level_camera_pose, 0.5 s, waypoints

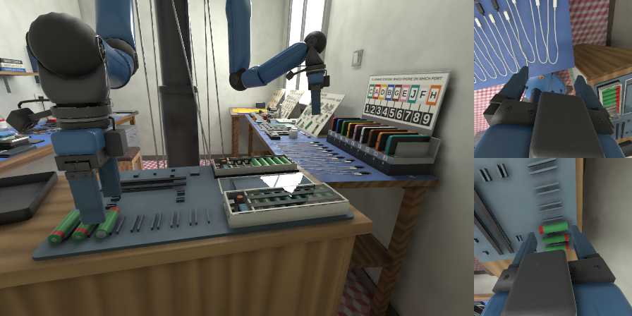R -214 183 307, 0 100 0, 20 0 -98, 71. L 290 94 804, 12 99 -9, -33 -4 -94, 94. Base. Camera 1102, 0 33 94, 100 -1 0
R447546327500600500520500402071 L572524451512599491467496406094 B500500500

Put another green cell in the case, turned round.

R447552327500600500521500402071
